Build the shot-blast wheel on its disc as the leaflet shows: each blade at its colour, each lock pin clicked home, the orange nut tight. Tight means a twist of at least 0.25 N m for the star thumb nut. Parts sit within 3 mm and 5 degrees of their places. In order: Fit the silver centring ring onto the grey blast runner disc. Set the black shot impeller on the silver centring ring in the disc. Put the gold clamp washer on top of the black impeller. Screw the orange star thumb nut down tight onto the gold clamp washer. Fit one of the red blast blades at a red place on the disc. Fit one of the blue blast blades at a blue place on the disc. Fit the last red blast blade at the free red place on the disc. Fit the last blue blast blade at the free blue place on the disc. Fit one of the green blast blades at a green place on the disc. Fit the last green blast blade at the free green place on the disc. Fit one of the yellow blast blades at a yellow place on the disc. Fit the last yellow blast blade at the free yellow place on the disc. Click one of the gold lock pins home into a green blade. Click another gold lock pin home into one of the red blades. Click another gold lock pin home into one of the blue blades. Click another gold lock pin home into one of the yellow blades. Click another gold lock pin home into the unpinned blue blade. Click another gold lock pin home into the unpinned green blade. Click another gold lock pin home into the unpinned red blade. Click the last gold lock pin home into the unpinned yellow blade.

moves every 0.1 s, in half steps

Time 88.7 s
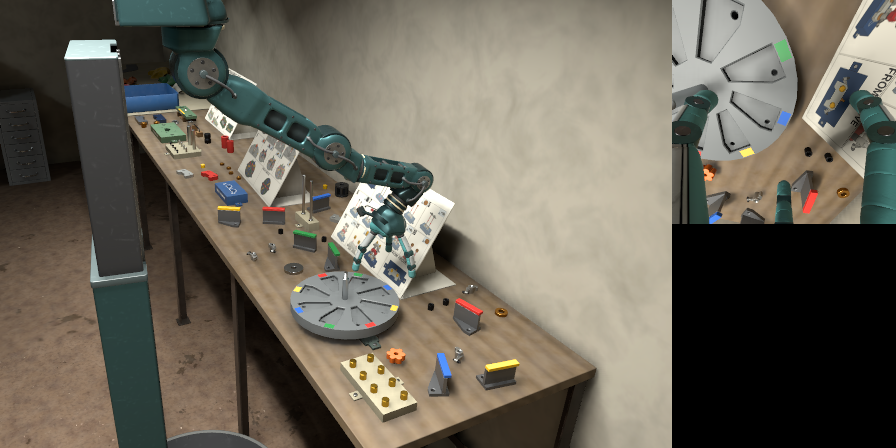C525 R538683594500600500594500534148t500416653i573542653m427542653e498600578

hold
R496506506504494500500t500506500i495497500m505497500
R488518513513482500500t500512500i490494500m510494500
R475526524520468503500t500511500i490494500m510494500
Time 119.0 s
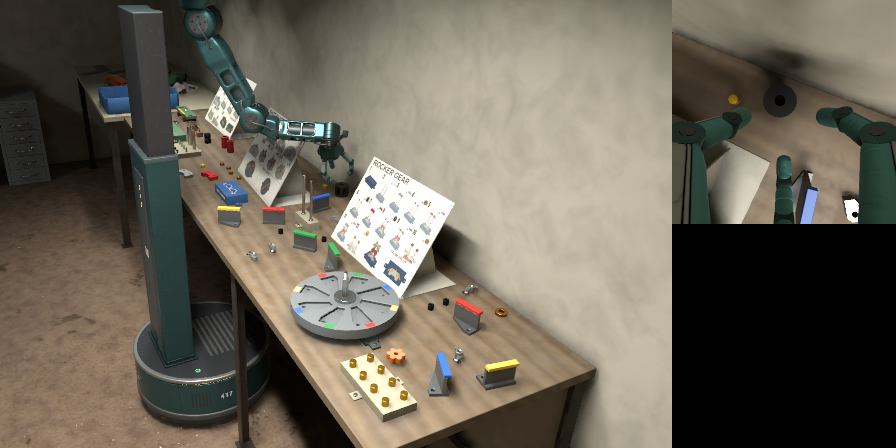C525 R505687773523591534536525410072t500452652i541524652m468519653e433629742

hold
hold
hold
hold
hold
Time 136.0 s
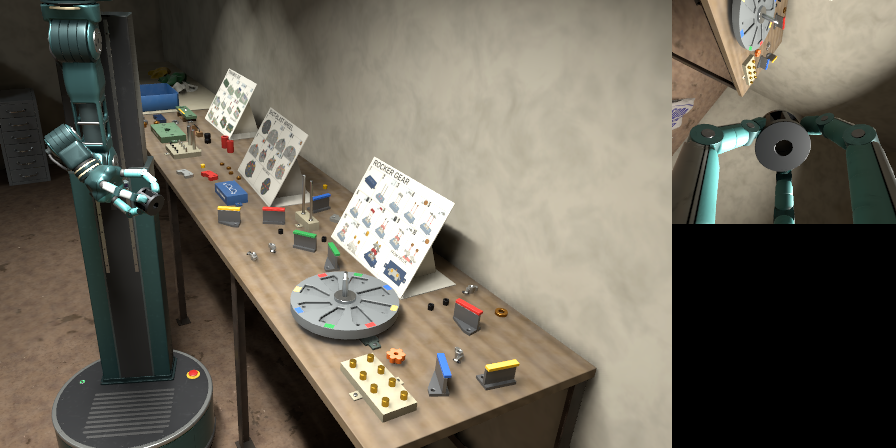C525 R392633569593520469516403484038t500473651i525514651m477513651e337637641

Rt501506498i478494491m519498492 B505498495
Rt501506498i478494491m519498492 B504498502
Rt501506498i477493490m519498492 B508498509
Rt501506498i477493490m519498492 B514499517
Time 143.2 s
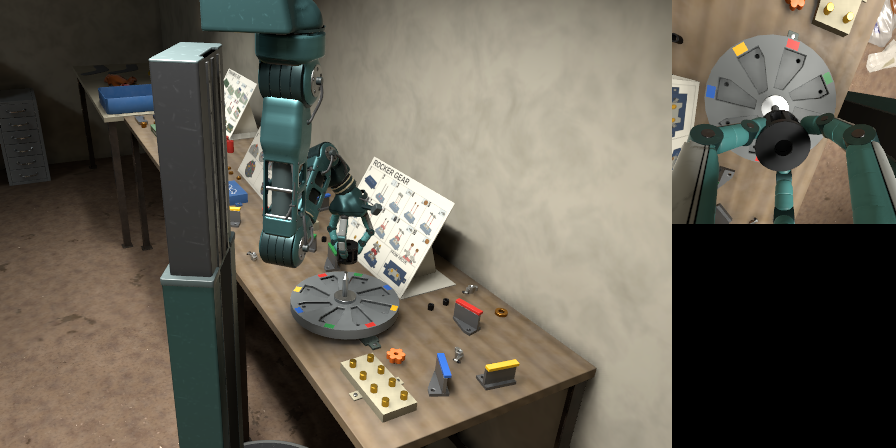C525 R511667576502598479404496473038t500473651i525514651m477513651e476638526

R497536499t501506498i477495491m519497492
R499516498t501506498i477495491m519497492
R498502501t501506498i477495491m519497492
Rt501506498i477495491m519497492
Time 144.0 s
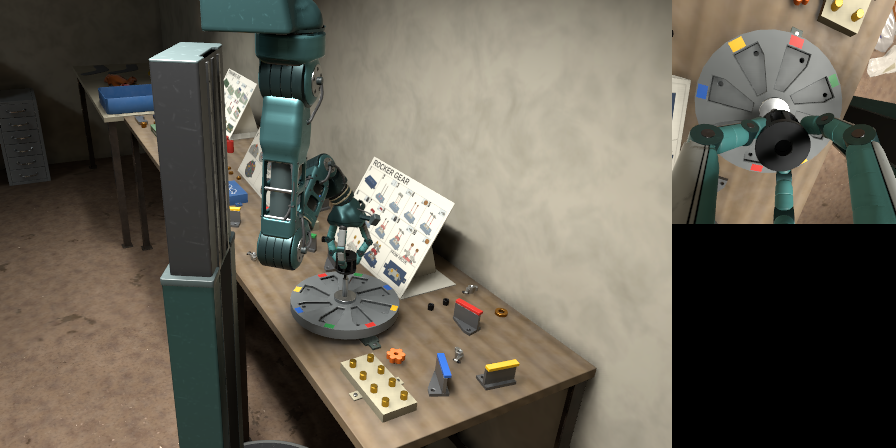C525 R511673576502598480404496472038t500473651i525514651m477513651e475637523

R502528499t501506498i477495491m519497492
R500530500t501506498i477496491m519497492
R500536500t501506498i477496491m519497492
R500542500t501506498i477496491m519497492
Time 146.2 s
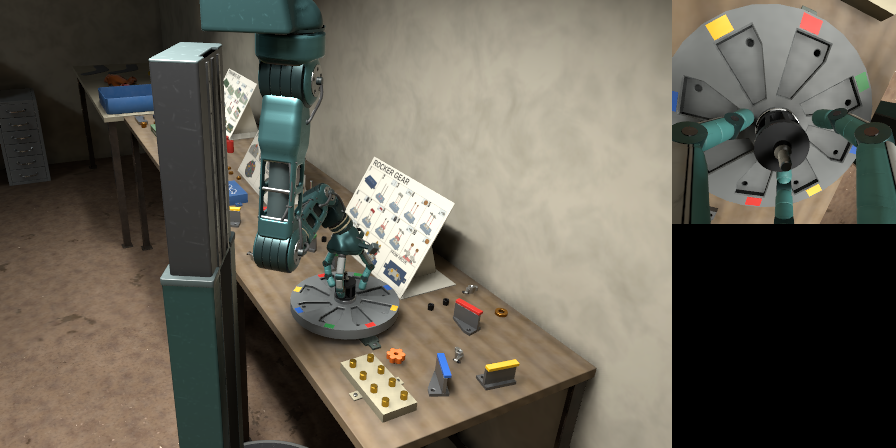C525 R511692576502598480404496472076t500453652i538522653m459524652e474636519

Rt500498500m498501500
hold
R501494502
R500486504502500499500
R500472506
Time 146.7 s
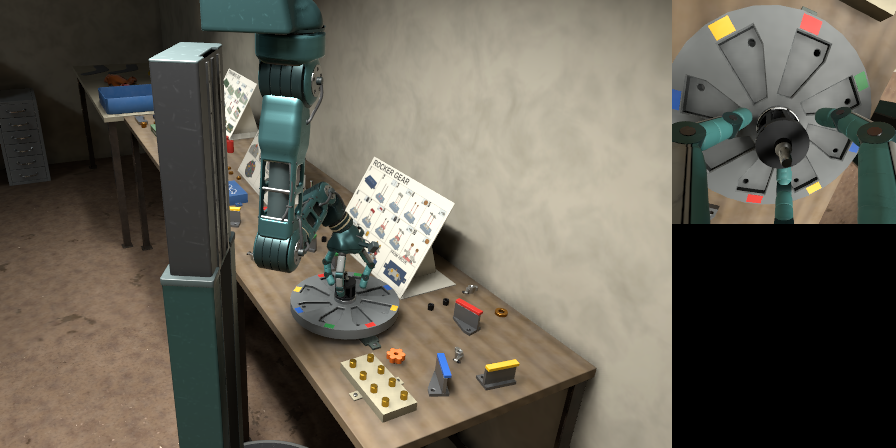C525 R511690576502598481404496472078t500453652i540523653m459524652e474636519

R500454504
R501434502
R502412499
R514398497500502500500
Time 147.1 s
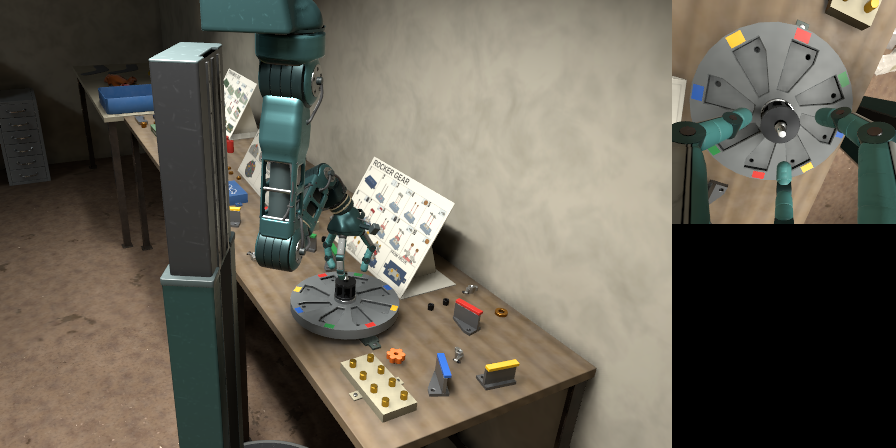C525 R511676577502598482404497472078t500453652i540523653m459524652e475637522

R533392496501504497500
R557400493503508497500
R584416490505512496500
R604436487505514496500
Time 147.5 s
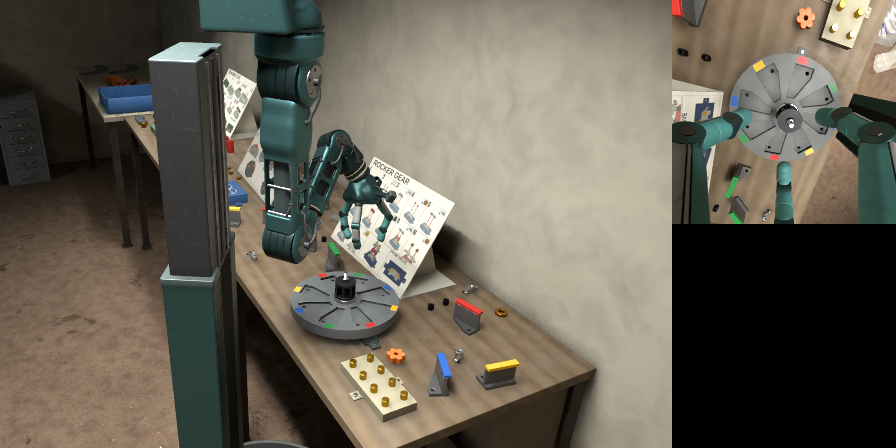C525 R523655576503599485403500478078t500453652i540523653m459524652e479638535

R613452483506516493500
R614462481508518493500
R606472482508518493500
R591480485506516493500
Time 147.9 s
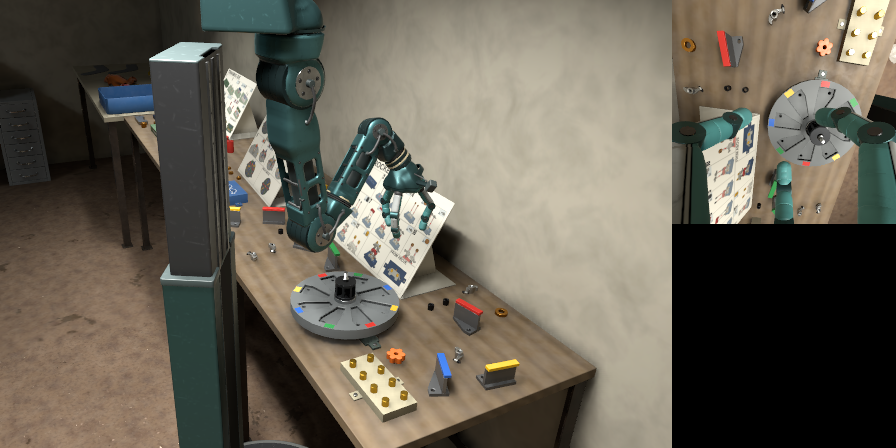C525 R547646572505599490401504490078t500453652i540523653m459524652e492637546

R570488489505514496500
R547494493503510497500
R520498497
hold
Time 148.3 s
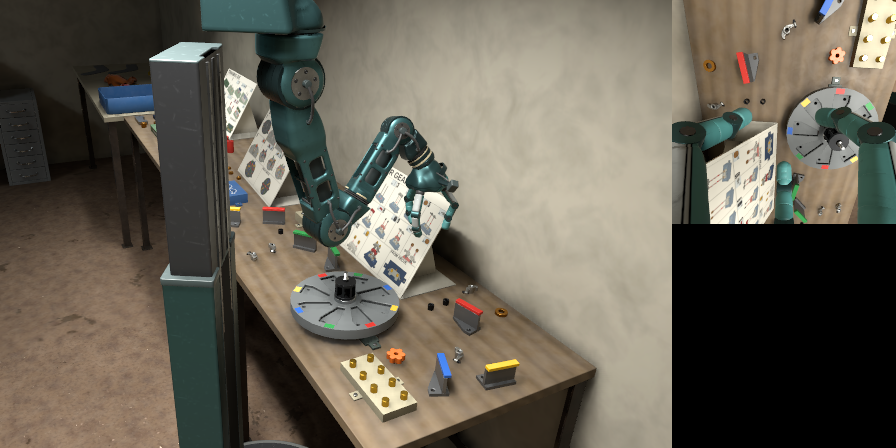C525 R558644571506600493400506498078t500453652i540523653m459524652e498635549

hold
hold
Rt500499501i502501501m499500501
Rt500490502i509505502m492505502
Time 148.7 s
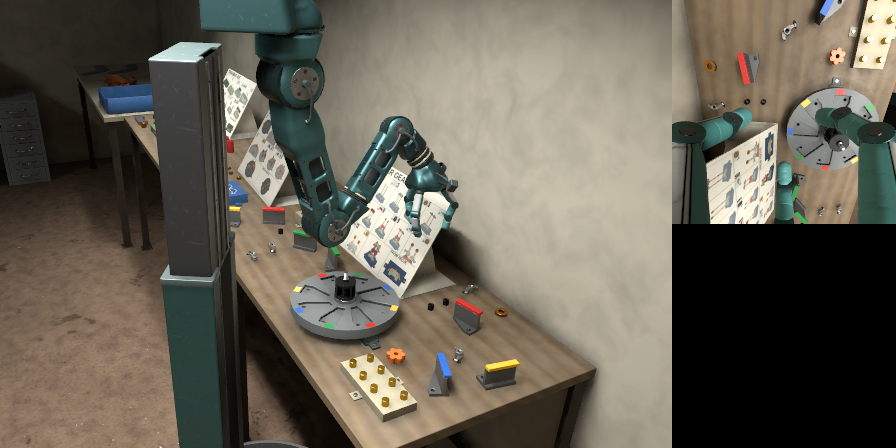C525 R558644571507599492400506498078t500453652i540523653m459524652e498635549

Rt500478503i520511502m481511503
Rt500469500i527515500m474515500
Ri523513498m477513498
Rt500486497i514508497
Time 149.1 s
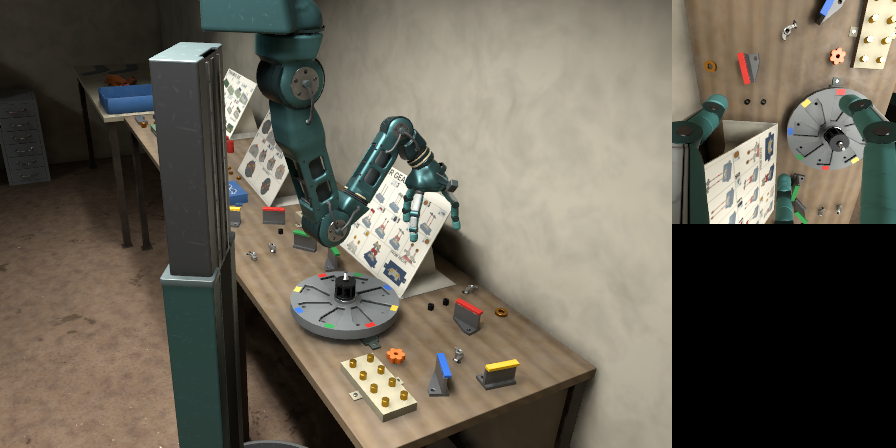C525 R558644571507599492400506498139t500422654i567539654m433539654e498635549

Rt500492498
hold
hold
Rt500501500
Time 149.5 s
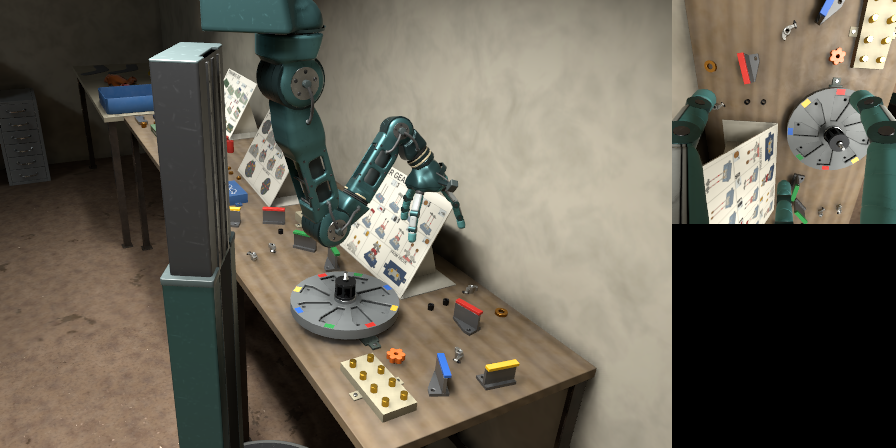C525 R558644571507599492400506498148t500414652i573542653m427542653e498635549

R500502500
R500510500e500510500
R500522500e500524500
R500536500e500536500
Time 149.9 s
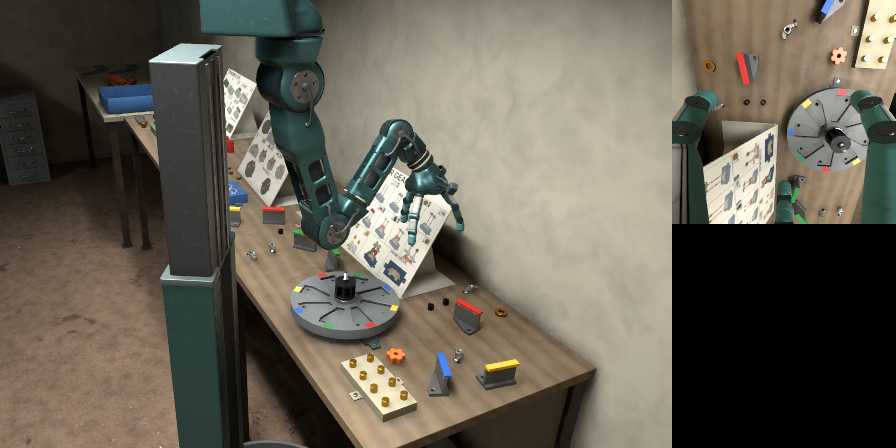C525 R558647571507599492400507498148t500415652i573542652m427542653e498637549

R500546500e497542497
R500550500e494544496
R500544500e497542497
R500540500e499540498
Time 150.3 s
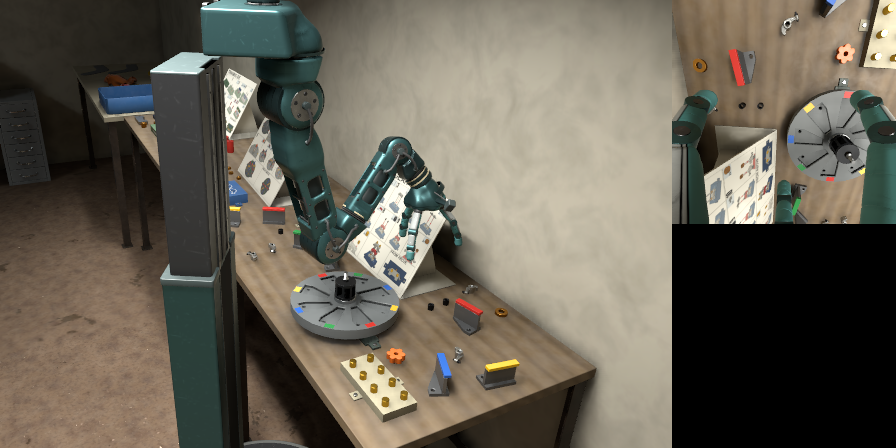C525 R558657571507599492400506498148t500415652i573542652m427542653e497647548

R500540500e499540498
R500542500e499540498
R500538500e500540500
R500536500e501540502
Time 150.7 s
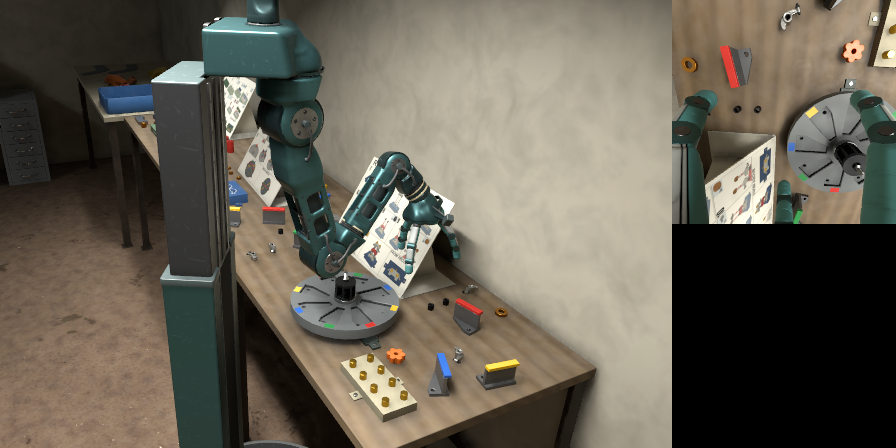C525 R558666571507599492400506498148t500415652i573542652m427542653e497655548

R500538500e501540502
R500540500e500540500
R500540500e499540498
R500538500e500540500
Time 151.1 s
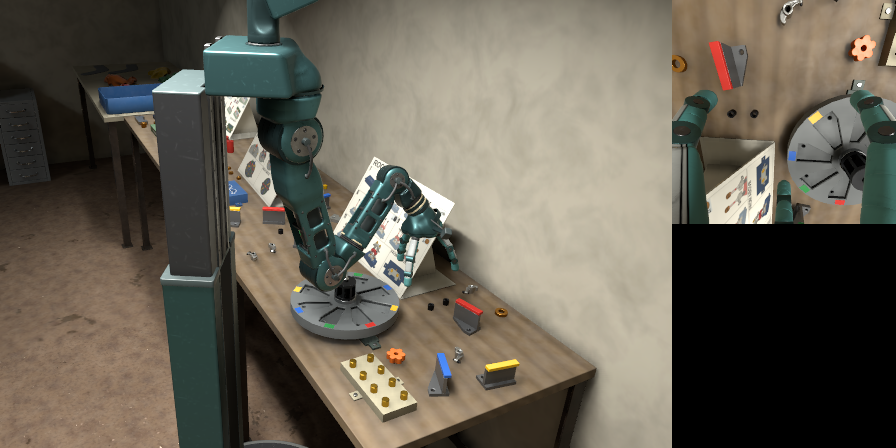C525 R558675571507599492400506498148t500415652i573542652m427542653e497664548

R500538500e500540500
R500534500e503538501
R500526500e508536504
R500516500e508524504
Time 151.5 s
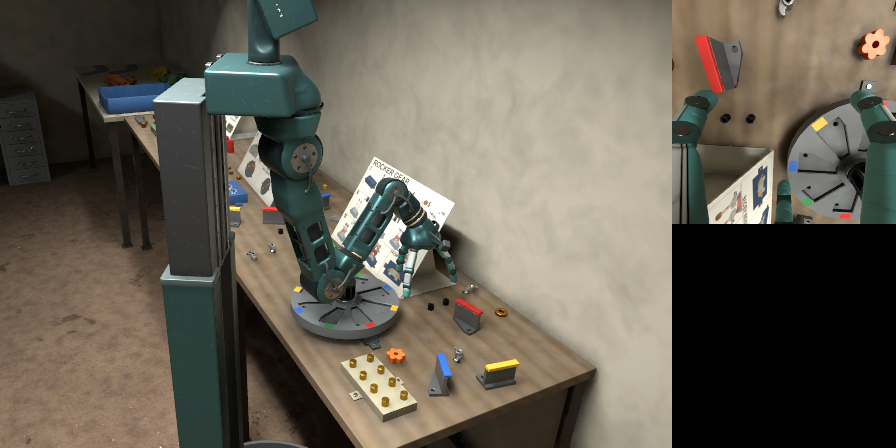C525 R558682571507599492400507498148t500415652i573542652m427542653e498672549

hold
hold
hold
hold
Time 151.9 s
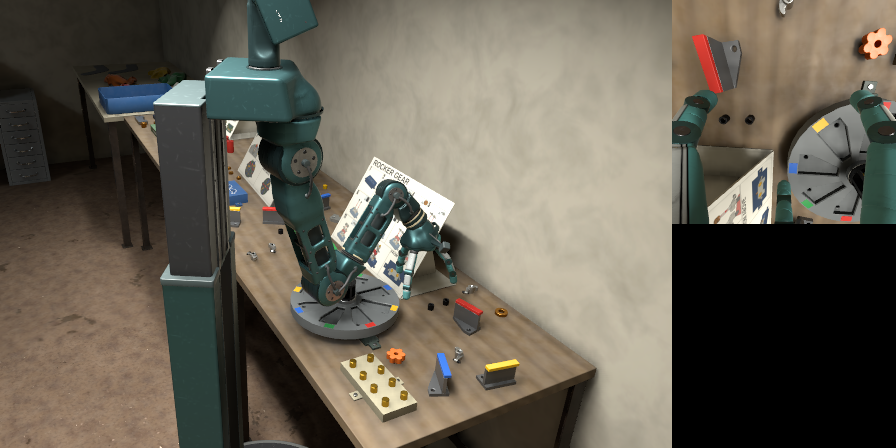C525 R558683571507599492400506498148t500415652i573542652m427542653e498674549

R506502500500502500500t500503500i498499500m502499500
R515502501500504500500t500509500i493496500m507496500
R520502501502506499500t500512500i490494500m510494500
R522504500502506499500t500510500i490494500m509495499
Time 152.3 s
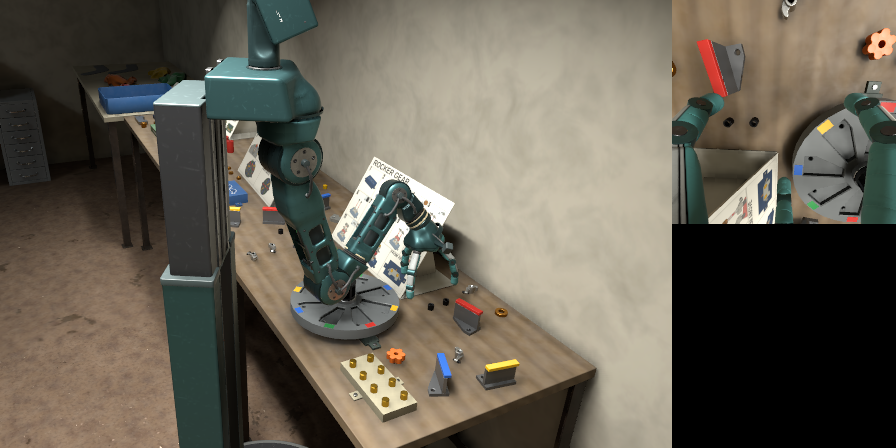C525 R560683571507600493400507501135t500424653i566538653m434538653e500673549

R524506502500508500500t500507500i490494500m509495499
R529504502500510500500t500505500i490494500m509495500
R533504503503510501500t500505500i490494500m510494500
R535506502503510501500t500506500i490494500m510494500
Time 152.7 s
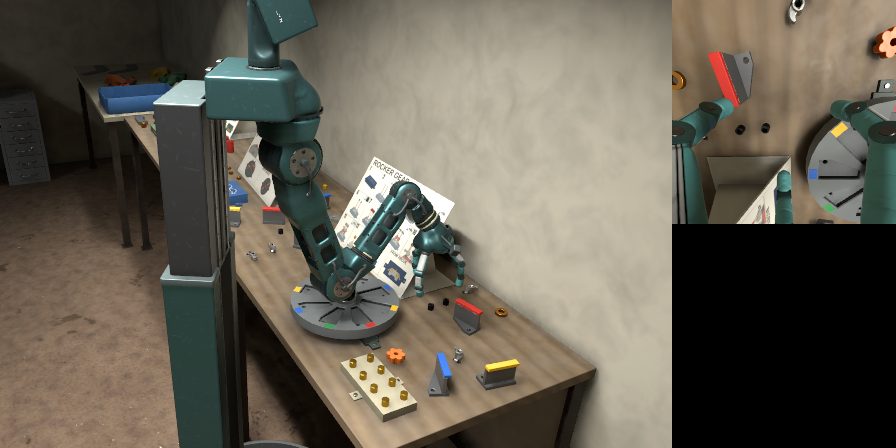C525 R567684572505600493400506507111t500433653i553531653m446531653e504672551

R539508502502512499500t500507500i490494500m510494500
R542508504502514499500t500508500i490494500m510494500
R543506505502514499500t500509500i490494498m510494499
R543506505502512499500t500509500i490494493m510494494
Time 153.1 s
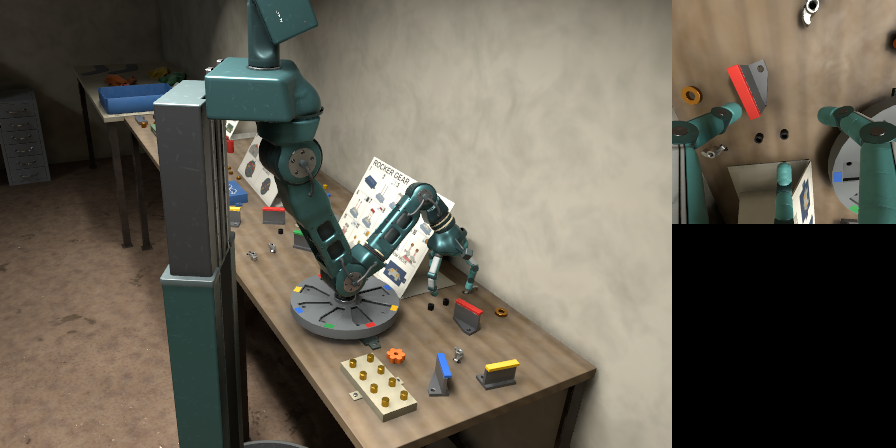C525 R576686573504600494402505517085t500443653i541524652m458524652e510669553

R541508506502512499500t500509500i490494489m510494490
R541508506503514501500t500509500i489494487m511494486
R543506507504514499500t500512494i496498493m505497492
R543506507504512499500t500512489i497498495m503498494
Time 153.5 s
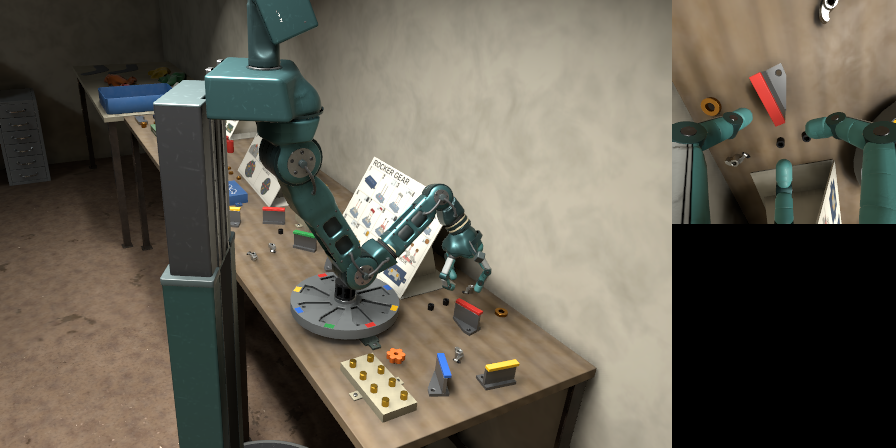C525 R585687575503600496404504527056t500456651i528516639m472516639e517665556

R541506506502512499500t500511487i498499498m502499498
R541504506502512499500t500509493i498499498m502499498
R539506507502512499500t500505501i494497496m506496496
R539506507503512501500t500499501i499500500m501500500
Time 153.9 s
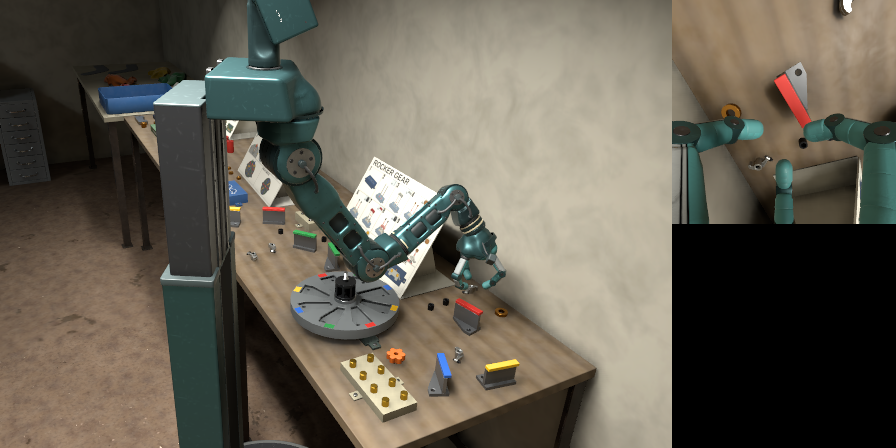C525 R594689576503600497407504536044t500468641i526515636m474515636e523661558

R536506506504512500500t500501496
R534504506504512499500t500501496i501500501m499500501
R532504505502510499500t500503497i495497497m505497497
R529506504502510499500t500500499i501501500m499500500
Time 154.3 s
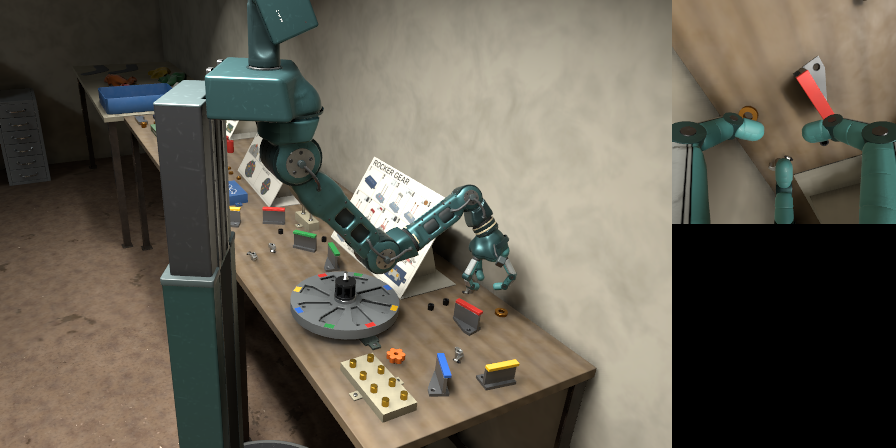C525 R602690578502600499410502544041t500469638i524514636m476514636e529656560

R525506504501508497500t500501499
R522504502501508497500t500500499
R520504501504506499500
R518504502504506499500
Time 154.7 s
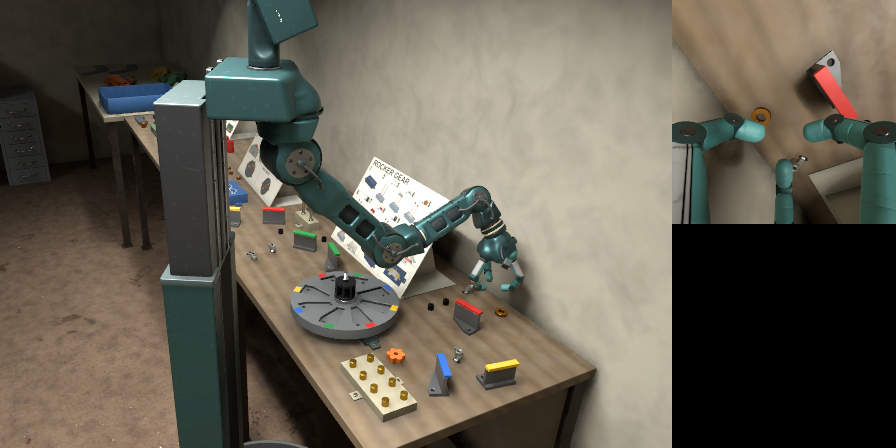C525 R606691578503600500413502549043t500470636i526515636m474515636e533653560

R516506503
R514504503500504500500
R511502502502504499500
R509504501
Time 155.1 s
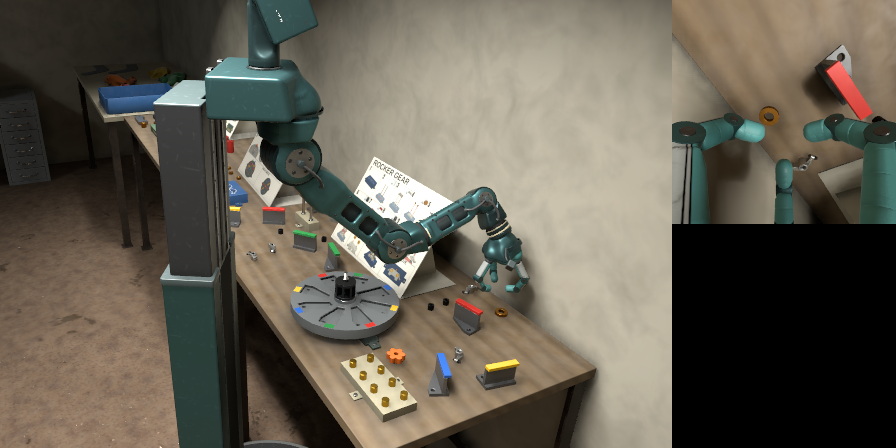C525 R610692579503600501415502553044t500470636i526515636m474515636e535651561

hold
hold
hold
R508510504500502500500
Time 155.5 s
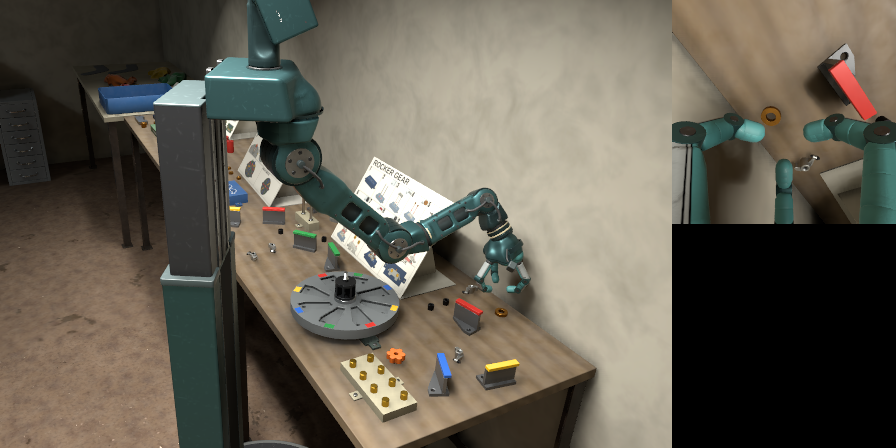C525 R611693579503600502415502553044t500470636i526515636m474515636e535651561

R518524508498502501500
R521538511
R519552510498500501500
R513558506
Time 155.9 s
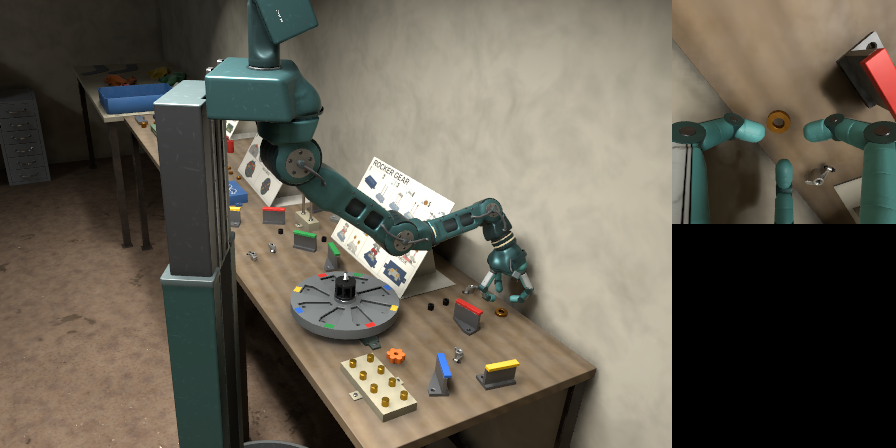C525 R615702581502600500416501553044t500470636i526515636m474515636e539647563

R505556502
R503548501
R503540501
R501530502
